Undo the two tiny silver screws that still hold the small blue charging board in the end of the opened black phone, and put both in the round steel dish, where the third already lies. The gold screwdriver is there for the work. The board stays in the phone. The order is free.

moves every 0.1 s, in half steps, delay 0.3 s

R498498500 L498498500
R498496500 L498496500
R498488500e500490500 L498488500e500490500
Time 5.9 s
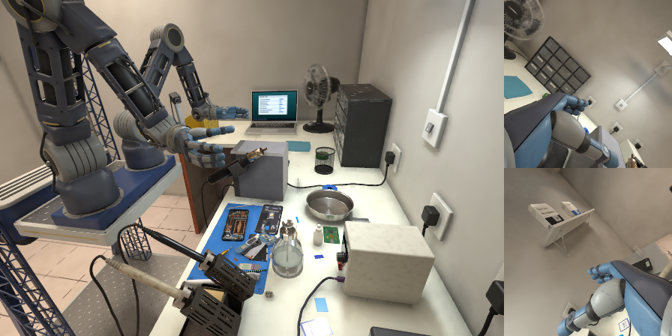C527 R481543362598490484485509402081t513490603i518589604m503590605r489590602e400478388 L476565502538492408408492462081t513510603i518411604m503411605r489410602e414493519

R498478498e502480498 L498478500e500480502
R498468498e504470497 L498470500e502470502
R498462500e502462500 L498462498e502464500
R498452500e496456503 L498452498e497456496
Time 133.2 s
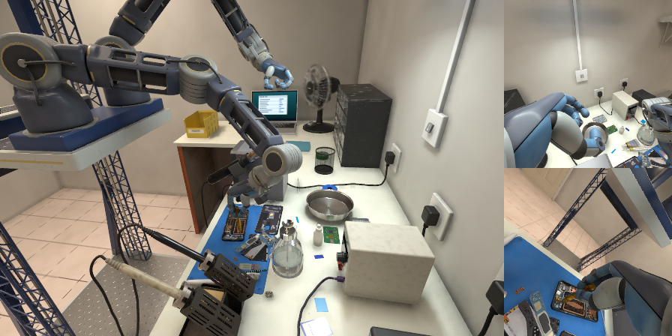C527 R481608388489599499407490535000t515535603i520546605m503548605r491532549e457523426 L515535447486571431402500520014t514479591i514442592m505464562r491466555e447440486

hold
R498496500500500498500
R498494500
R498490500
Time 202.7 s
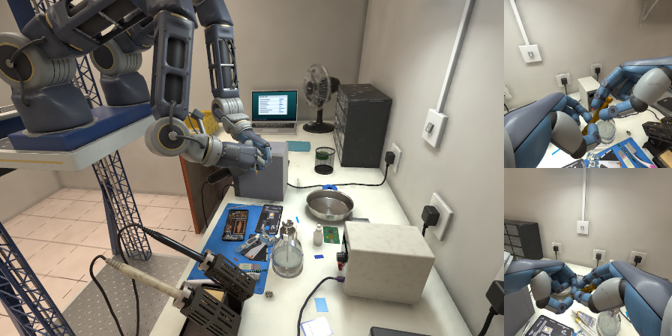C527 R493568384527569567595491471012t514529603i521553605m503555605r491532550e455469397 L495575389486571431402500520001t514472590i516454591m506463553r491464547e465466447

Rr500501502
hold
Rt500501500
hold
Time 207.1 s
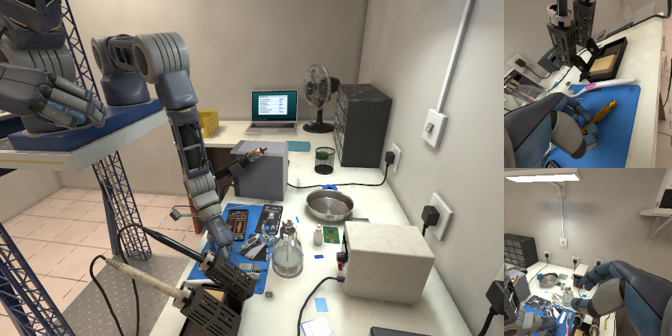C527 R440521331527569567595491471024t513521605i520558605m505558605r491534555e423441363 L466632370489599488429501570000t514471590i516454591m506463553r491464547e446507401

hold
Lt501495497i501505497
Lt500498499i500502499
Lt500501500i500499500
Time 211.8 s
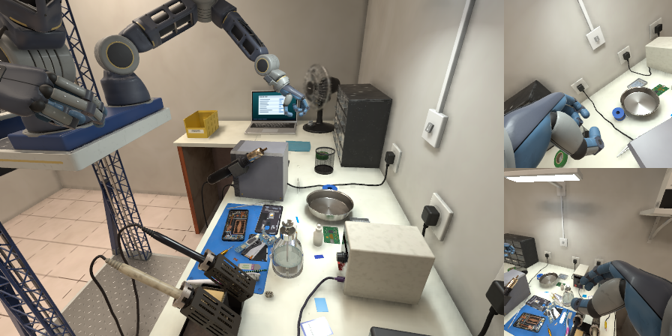C527 R440521332527569567595491471024t513521605i520558605m505558605r491534555e423441363 L534565470495594467401500515011t514477591i514444591m506463562r491466555e454470518

hold
hold
hold
R498500500 L498498498
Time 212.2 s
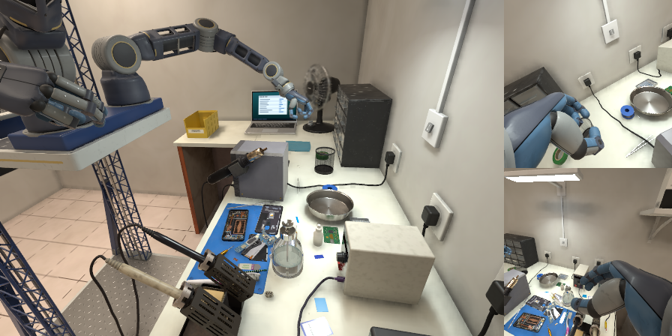C527 R440521332527569567595491471024t513521605i520558605m505558605r491534555e423441363 L540570481495591458401500514011t514477591i514444591m506463562r491466555e449492532

hold
R498498500 L498498498
hold
L498498498
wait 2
L497522496498502500500t500498500i500502501
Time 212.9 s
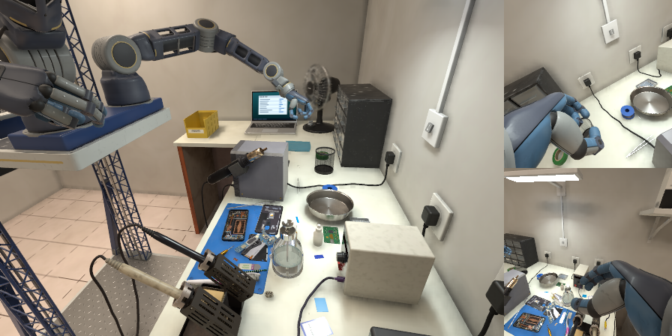C527 R440521332527569567595491471024t513521605i520558605m505558605r491534555e423441363 L540570481495591458401500514011t514477591i514444591m506463562r491466555e449491532

L495548495496502501500t500497498i500503499
L495578491494504501500t500498500i500502500
L496600486494506501500t501496498i501504498
L496612484494506501500t500500501i500500501e501620490
L493610483496506501500t500498499i500503499m500500499e497620482
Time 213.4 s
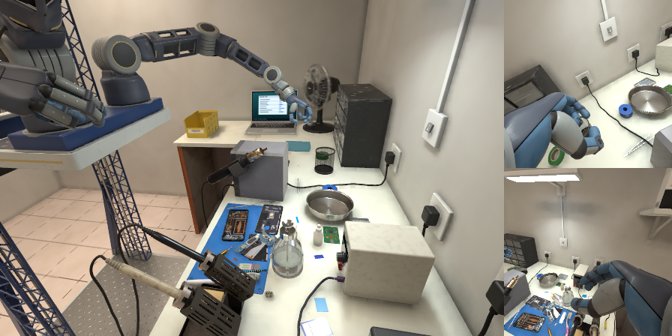C527 R440521332527569567595491471024t513521605i520558605m505558605r491534555e423441363 L540577480494590457401500515008t514476590i515446591m506463562r491466555e450501532

L493608481496506501500t500501501i500499501m500500501e496614472
L495606479496506501500
L493594477496504501500
L493578479
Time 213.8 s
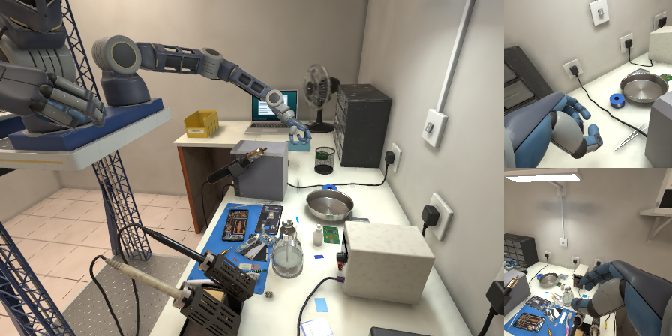C527 R440521332527569567595491471024t513521605i520558605m505558605r491534555e423441363 L539602476490588453402500520006t515474590i515448591m506463562r491466555e450527528

L495558482e505540465
L496540486500500498500e508522473
L497520492
hold
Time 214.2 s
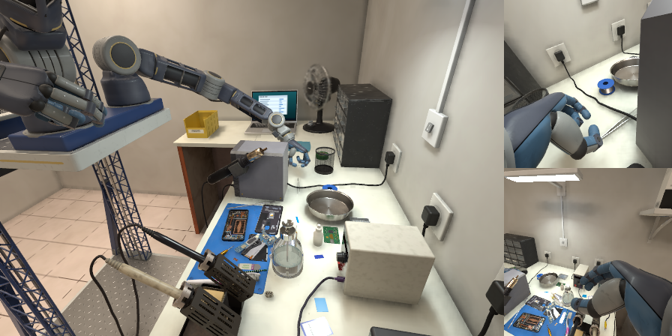C527 R440521332527569567595491471024t513521605i520558605m505558605r491534555e423441363 L538621471489587451403500522007t515475590i515447591m506463563r491466555e450542520

hold
L498496500
L498500498
L497512490
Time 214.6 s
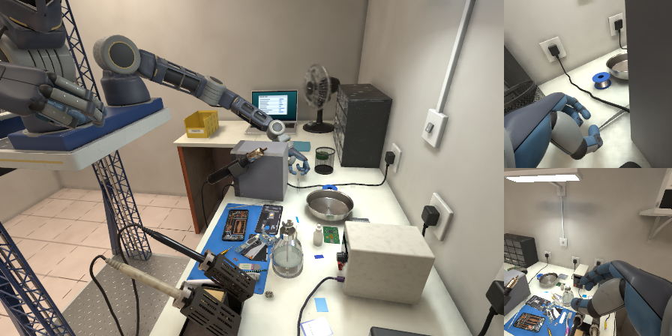C527 R440521332527569567595491471024t513521605i520558605m505558605r491534555e423441363 L537625470489587451403501522007t515475590i515447591m506463563r491466555e451543518

L493526483
L494528485
L497522490e505512481
L497516494e508506485
L497512496e505506489
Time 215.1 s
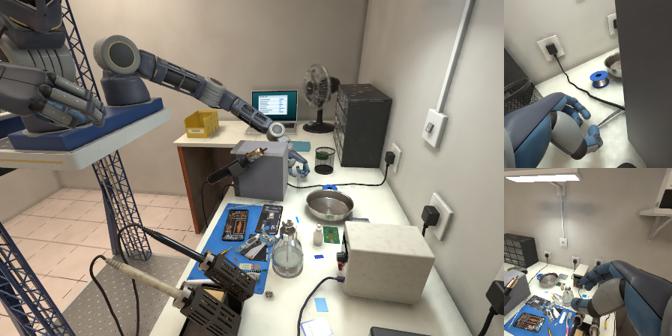C527 R440521332527569567595491471024t513521605i520558605m505558605r491534555e423441363 L537628468489587452403500522007t515475590i515447591m506463563r491466555e451545516

hold
L498500500r500500501
hold
hold
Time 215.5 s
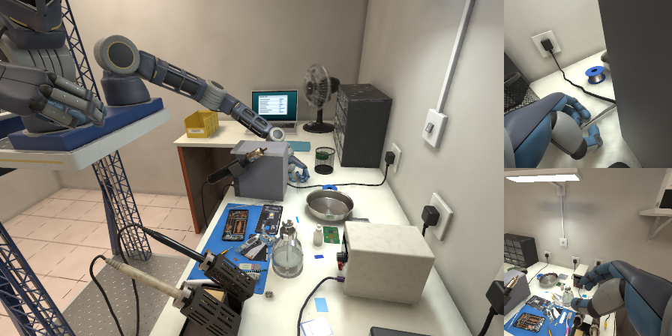C527 R440521332527569567595491471024t513521605i520558605m505558605r491534555e423441363 L537633466489587452403501522007t515475590i515447591m506463563r491466555e452548513

Lt499496500i500505500
hold
Lt500496500
Lt500497500i501505500
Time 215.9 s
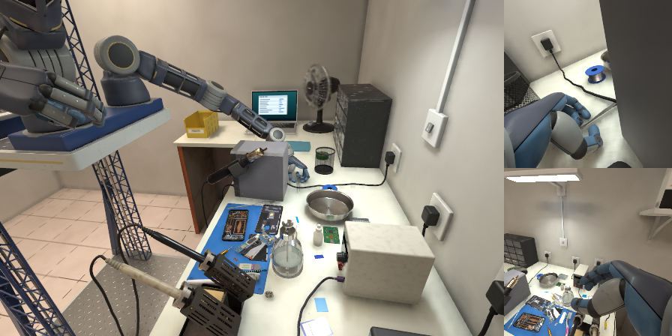C527 R440521332527569567595491471024t513521605i520558605m505558605r491534555e423441363 L537633466489587452403501522007t515475590i515447592m506463563r491466555e452548513

Li501505500
Lt500498500i501505500
Lt500497500i500502500
Lt500500499i500501499m500500499
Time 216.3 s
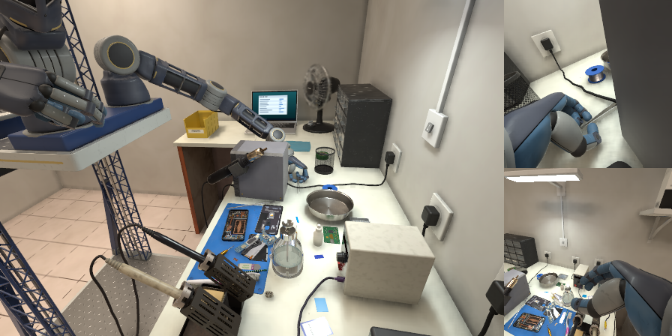C527 R440521332527569567595491471024t513521605i520558605m505558605r491534555e423441363 L537633466489587452403500522000t515471590i515452592m506463563r491466555e452548513

Lt500499499i500502499m500500497r500500498
Lt500498499i500503499
Lm500500497r500500498
Lm500500497r500500498
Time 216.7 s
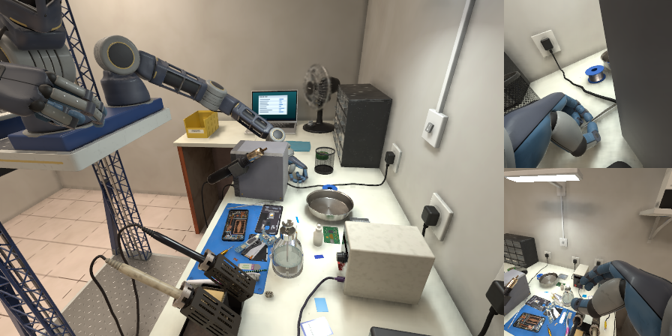C527 R440521332527569567595491471024t513521605i520558605m505558605r491534555e423441363 L537633466489587452403500522000t515469590i516455592m506463562r491466555e452548513

Lr500500498
hold
Lt500497499
hold
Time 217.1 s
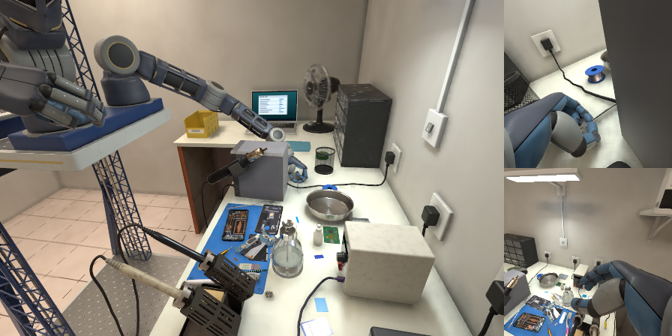C527 R440521332527569567595491471024t513521605i520558605m505558605r491534555e423441363 L537633466489587452403501522000t515469590i516456592m506463558r491466552e452548513

hold
hold
hold
L498496502
L498492502
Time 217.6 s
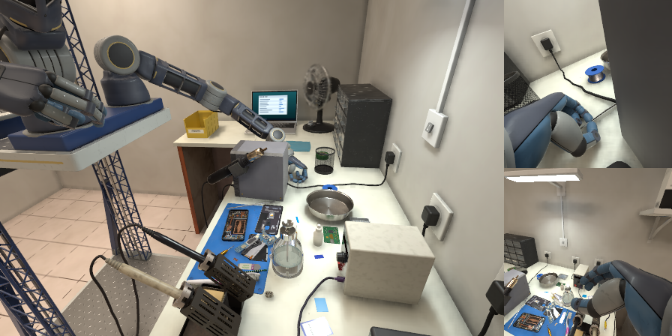C527 R440521332527569567595491471024t513521605i520558605m505558605r491534555e423441363 L537633466489587452403501522000t515469590i516456592m506463558r491466552e452548513

L499490508
L501492518t500498499i500503498r500499499
L504494530
L506494540e500498500
